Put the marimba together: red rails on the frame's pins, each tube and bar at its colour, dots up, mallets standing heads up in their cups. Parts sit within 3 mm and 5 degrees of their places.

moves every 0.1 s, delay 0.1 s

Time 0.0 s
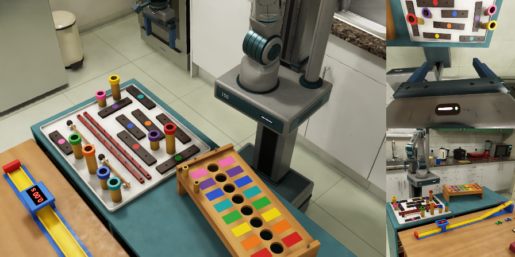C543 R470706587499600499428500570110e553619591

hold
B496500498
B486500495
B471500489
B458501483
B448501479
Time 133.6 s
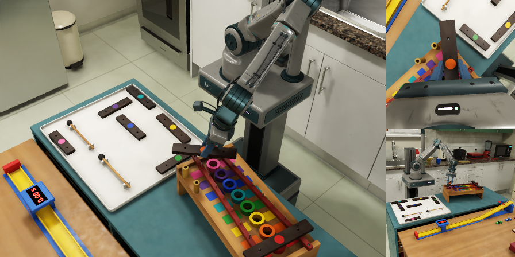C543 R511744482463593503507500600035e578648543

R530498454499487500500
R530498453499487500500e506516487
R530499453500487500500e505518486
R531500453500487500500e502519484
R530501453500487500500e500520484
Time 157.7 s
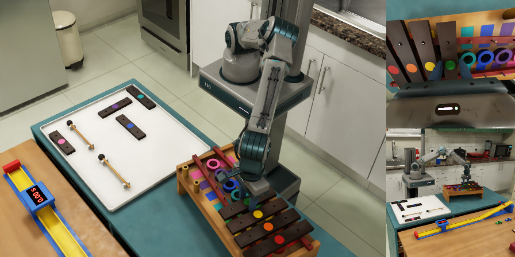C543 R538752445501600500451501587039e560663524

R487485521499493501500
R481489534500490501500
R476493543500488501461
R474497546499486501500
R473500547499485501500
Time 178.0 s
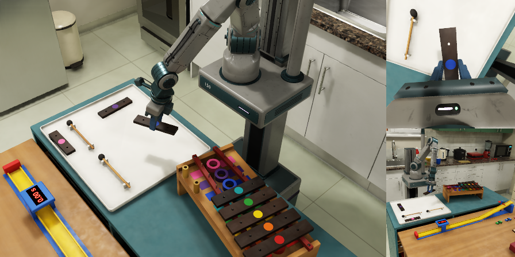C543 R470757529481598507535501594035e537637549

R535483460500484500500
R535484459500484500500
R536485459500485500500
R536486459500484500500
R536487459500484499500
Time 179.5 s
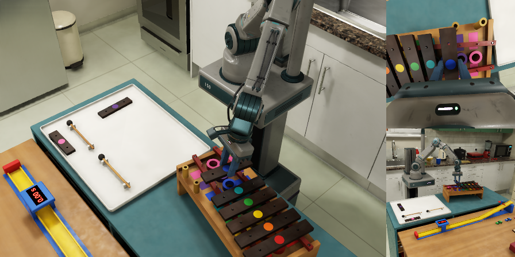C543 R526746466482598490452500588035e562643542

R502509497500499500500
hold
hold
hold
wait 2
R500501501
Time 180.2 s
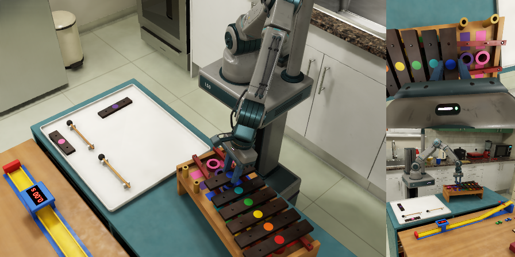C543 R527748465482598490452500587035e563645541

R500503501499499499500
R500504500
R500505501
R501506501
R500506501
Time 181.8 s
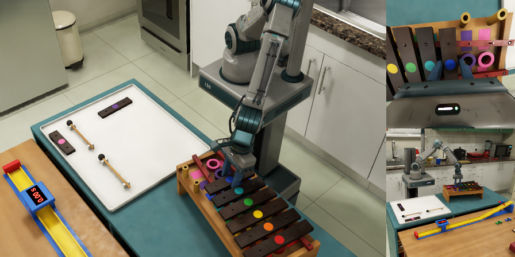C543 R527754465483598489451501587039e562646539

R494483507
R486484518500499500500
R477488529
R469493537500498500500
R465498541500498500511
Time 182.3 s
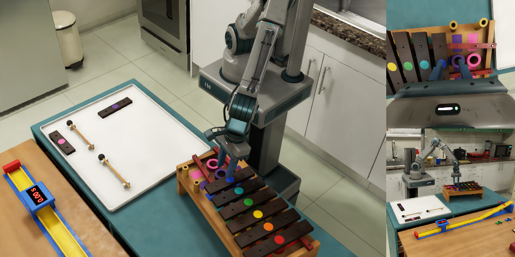C543 R519747474483598489450501586039e557638548

R465501542500498500500
R466503542501498500500
R466504542501498500500
R465505542500498500500
R465506542500498500500e480492514
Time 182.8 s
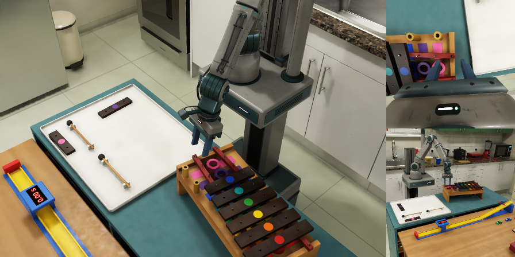C543 R500748497483598488446501584050e545630558

R466507542500498500500e480494513
R466507541501498500500
R465508542501498500500
R466508541500498500500
R466509541500498500500
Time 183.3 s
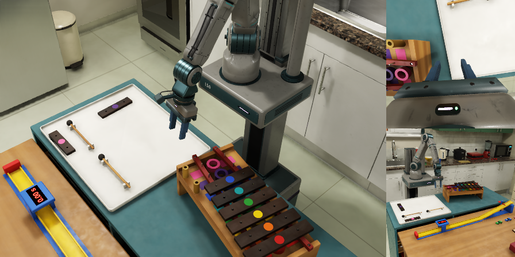C543 R482752519484598488443501582050e532628565

R466509541500498500500
R466510541500498500500
R466510541500498500500
R466510541500498500500
R466511541500497500500
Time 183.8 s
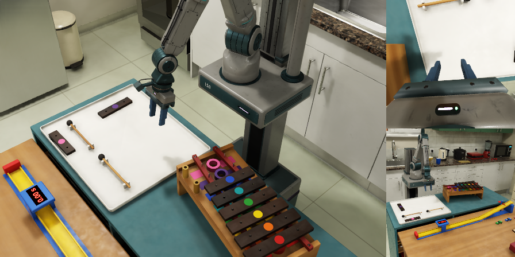C543 R463757542484598487440501580050e516629574

R466512541
R466512541500498500500
R466512541500498500500
R466513541500498500500e469512518
R466514540500498500500e470513518
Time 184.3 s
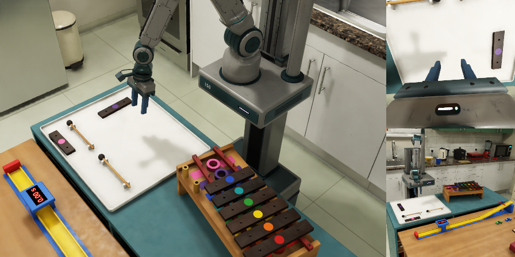C543 R445764564485598486436501577050e498634584

R466515540500498501500e470515522
R467516540500498501500e470517524
R467517540500498500500e470519524
R469519537500498500500e471520524
R472521533e474521522
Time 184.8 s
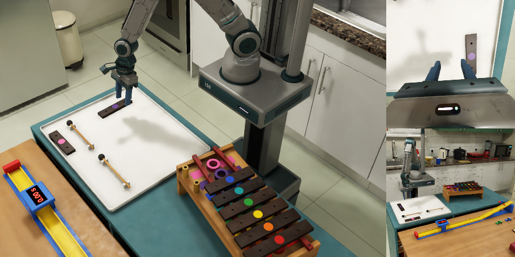C543 R426773586485598486433501575050e482643597

R479519525501499501500e479519517
R487516515e485515512
R494511507e491509506
R498505503500500500500e496504502
Re499501500
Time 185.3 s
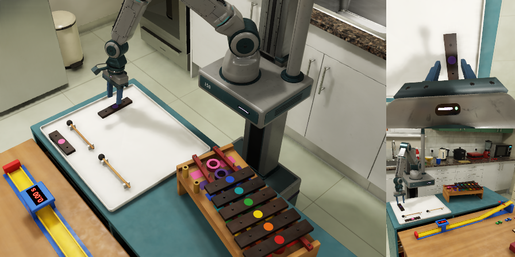C543 R418781595485598486432500574050e475650603

hold
hold
R500507500499500500500
R499514500
R499519500
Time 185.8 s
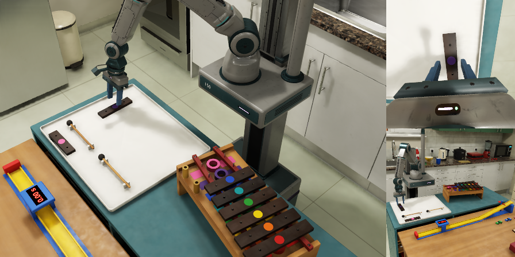C543 R418784595485598485432501573050e473652604

R499520500
R500516500500501500500
R501511500
hold
R500502500
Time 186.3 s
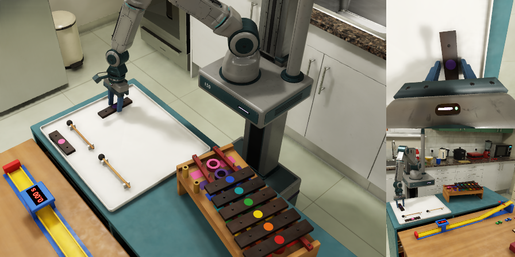C543 R418791595485598485433501574050e469657606

hold
R500500500500500500460
R501500500500500500460
R501500500500500500460
R500500500500500500490
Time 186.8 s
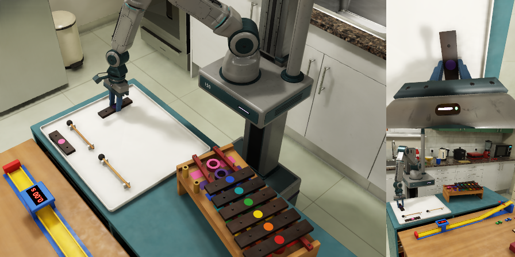C543 R418791595485598485433501574035e469657606

R500500500500500500490
R500500500500500500490
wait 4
R500491500
R502480498
R510470489
R518465478500501500500
R525467470
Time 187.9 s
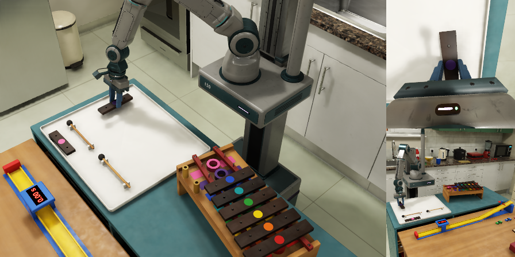C543 R421782592485598485433501574035e477648601

R530471466500502499500
R532475463500502499500
R533478462500502500500
R533480461500502500500
R534482461500502500500
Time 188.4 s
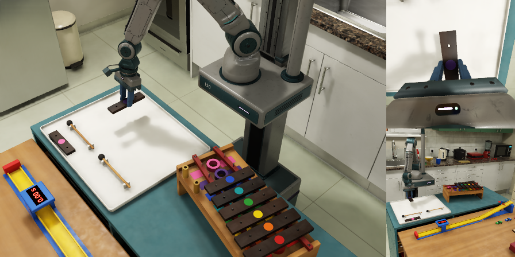C543 R437768573484598486436501577035e494635588

R534483461500502500500
R534484461500502500500
R534485460500503500500
R534486460
R534486460501502500500
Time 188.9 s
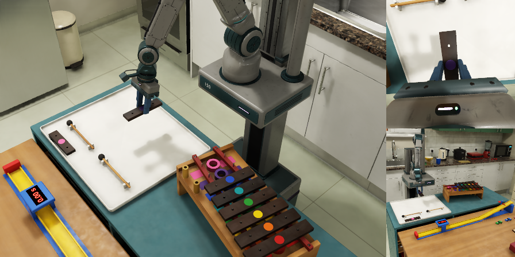C543 R456759551484598486439501579035e513629577

R535486460501502500500
R535487459500502500500
R535488458500502500500
R535489459500503500500e531500486
R535489459e530501487
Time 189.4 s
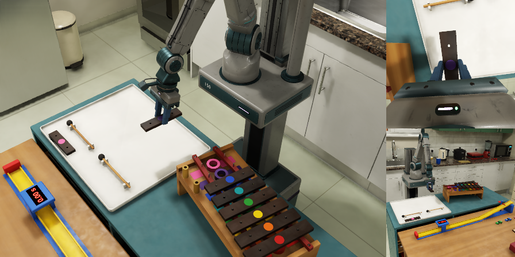C543 R477752527483598488443500582035e531627569

R535490458500502500500
R535491459500502500500
R535492458500502500500
R535492458499502500500
R535493459499503500500
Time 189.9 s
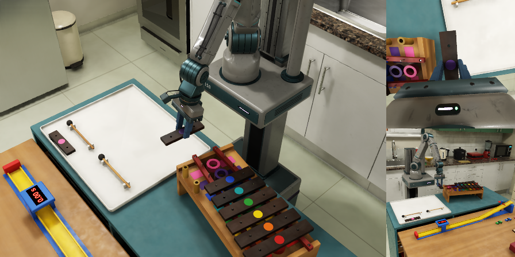C543 R494747507483598489446500584035e544629562

R535494459500502500500
R536495458500502500500
R536497458500502500500
R533501462500502500500
R529505467500502500500
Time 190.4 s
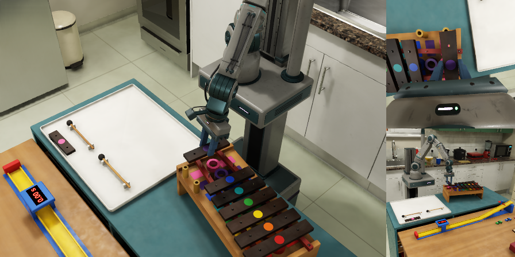C543 R513745484482598490450500586035e555635552

R520508476
R511509486
R504506495
hold
hold
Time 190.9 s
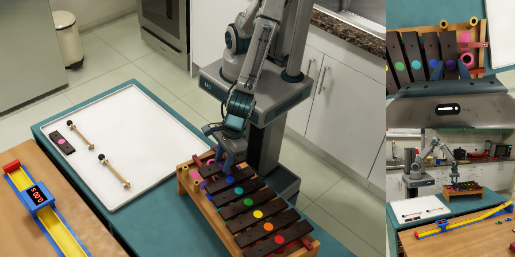C543 R521748475482598490451500587035e558639547

hold
hold
R500501500499501500500
R500503500499501499500
R499504500
R499505501
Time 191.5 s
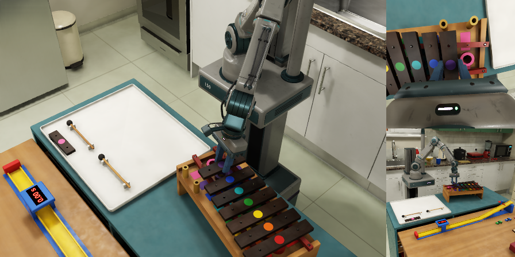C543 R521749475483598489452501588035e558639546

R500506501
R500506501
R499505501
R499505500
R500505500
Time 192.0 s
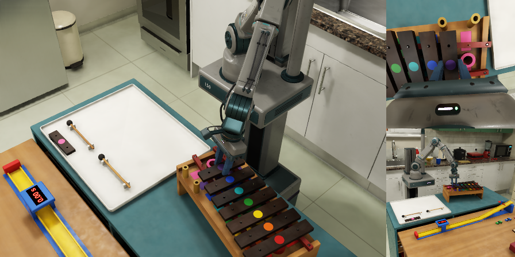C543 R521752475483598489452501588035e558640545

R500505500
R500504501
hold
hold
R501501500500500500510
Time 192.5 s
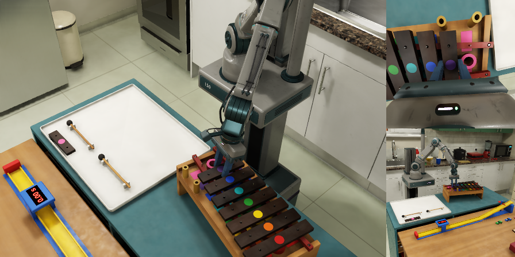C543 R521754475483598489452501588035e557641544

R501501500500500500504
R500496499e505500501
R500488500e504496505
R492481504500502500500
R479479510500505500500
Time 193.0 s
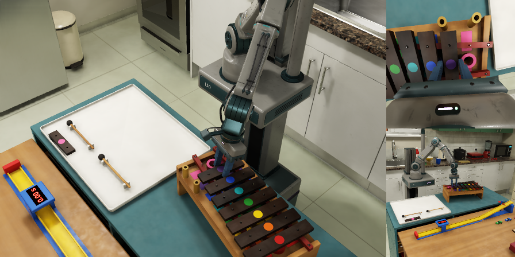C543 R521751476483598489452501588039e558639546

R467483515500509500500
R458489520500511500500
R453495522500512500461
R451499524501513500500
R452502524501513500500
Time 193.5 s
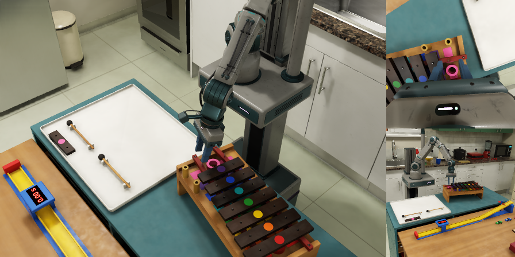C543 R500745485481598492469502595015e550636549

R452504523500513501500
R451505523500512501500
R452506523500512500500
R452507523500513500500
R453508523500513500500
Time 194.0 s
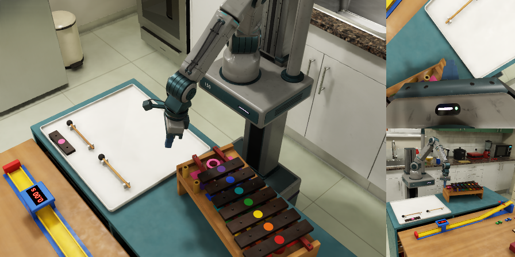C543 R474747498480598497492501600000e538639546

R453508523500512500500e477513490
R452509522500512501500e476514490
R453510522500512501500e473515490
R453510523500513500500e470515492
R453510523500513500500
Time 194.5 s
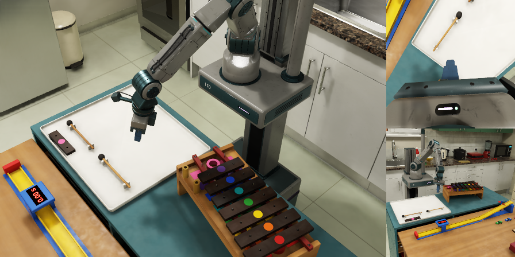C543 R448752510480598502516501599000e523646541

R453511522500512500500
R453512522500512501500
R453512523500512501500
R454512523500512500500
R454513522500512500500
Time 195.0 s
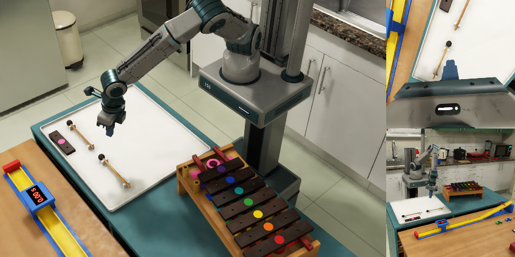C543 R423758522481598507538501593000e504658539

R454515522500512500500
R454515522500512501500
R454515522500512501500
R455516521500512501500
R455518522500512500500
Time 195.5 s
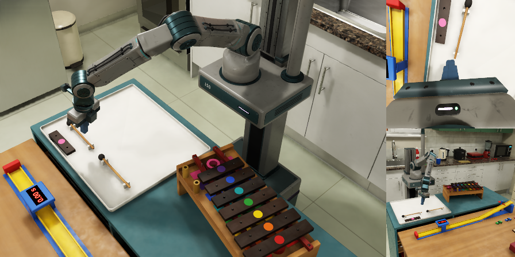C543 R398766534483598512558500581000e484675542

R456519522500512500500
R458520520500511501500
R463522517500510501500
R472521513500507501500
R483517508500504501500
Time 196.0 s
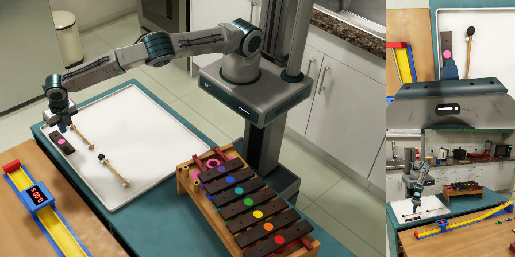C543 R376777545486598516574499568000e466698554

R492510502
R498504500
R500501500499500500500
hold
hold
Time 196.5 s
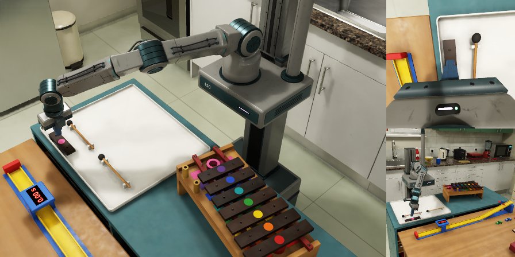C543 R373781546486598515575500566000e464702556

R500506500
R500513500
R500516500499500500500
R500513500
R500511500
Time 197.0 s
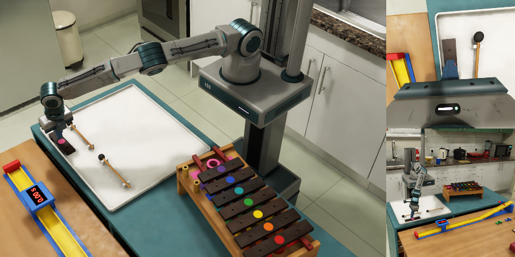C543 R373787546486598514575501566000e464705556

R500509500
R500505500
R500503500
R503503503
R506503505
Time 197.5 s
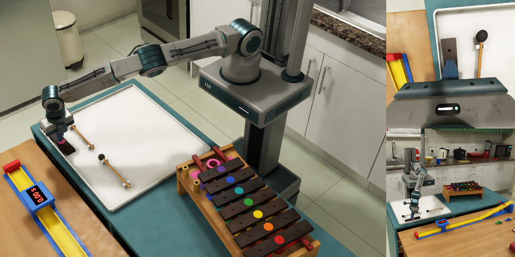C543 R373789546486598514575501566000e464706556

R508504507
R508503507
R505503504
R502501501
R501495500
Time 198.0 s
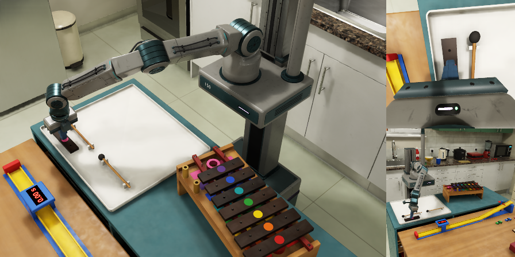C543 R376789549486598514575501566000e465701554

R501488499500500500540
R502485497500500500540e504493495
R503487496501500500531
R503489496
R503489496501500500500
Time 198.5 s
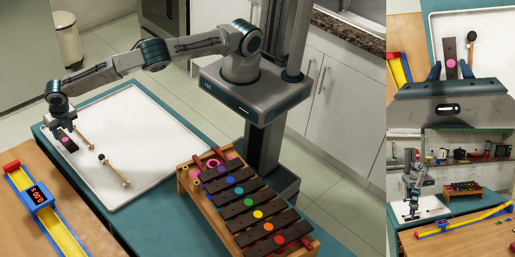C543 R377783548486598515575501566046e467697552

R502492498
hold
hold
hold
R500508500500500499500
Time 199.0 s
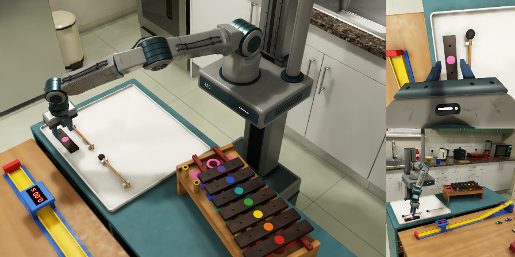C543 R377781547486598516575500566046e468696551

R499515501499501499500
R499520501
R500521501
R501517500
R500511500
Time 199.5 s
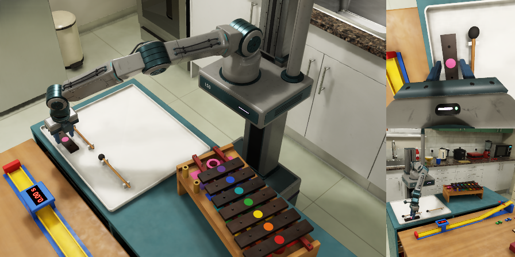C543 R377790547487598515576500565046e466702553

R500505500
R500502500
hold
R500500500500500500460
R500500500500500500460
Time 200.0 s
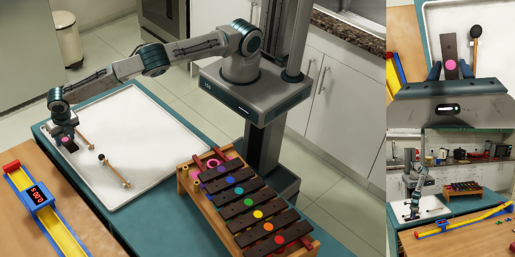C543 R377792547487598515576500565035e466704553

R500500500500500500465
hold
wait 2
R500491500
R502481499500499500500
R512470495500497500500
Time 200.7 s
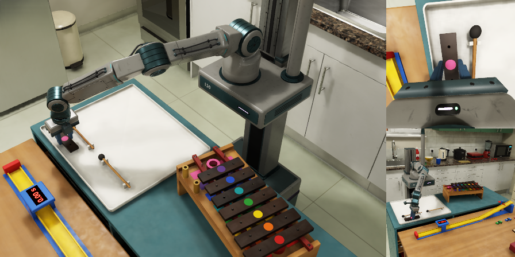C543 R377788547487598515575500566035e467700552

R523466490500494499500
R533466485500491500500
R540471483501489500500
R543475481501488500500
R544477480501487499500e538461486
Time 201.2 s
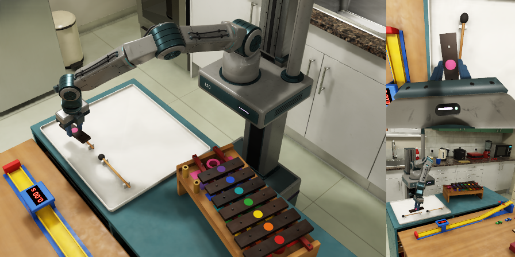C543 R395772539484598512563500578035e483676543

R545479481500487499500e538464489
R545481480500487499500
R546483480500487500500
R546483480500487500500
R546484480500487500500
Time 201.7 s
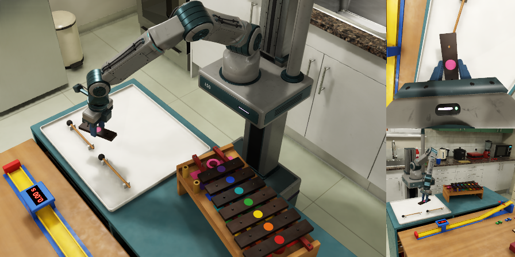C543 R420762528481598508542501591035e503658540

R546485479501487500500
R547486479501487499500
R547487479500487499500
R546487479500487500500
R547488479500486500500
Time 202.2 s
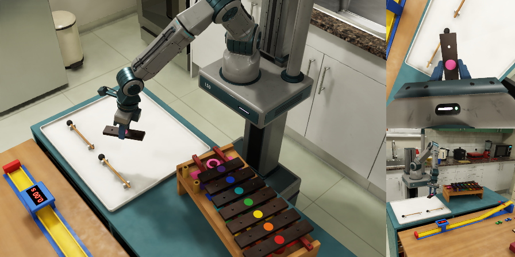C543 R445754517480598504518500598035e522645543

R548488479500486500500
R547489479500487500500
R547490479500487499500
R547491478500486499500
R548491479500486500500
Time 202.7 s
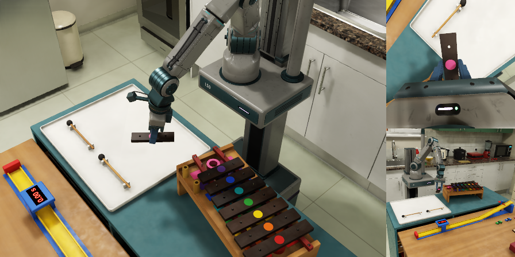C543 R471749505480598498492500600035e537637549

R548492479500487500500
R548493479500487500500e525494507
R547494479500486500500
R548495478500486500500
R548497479500487500500
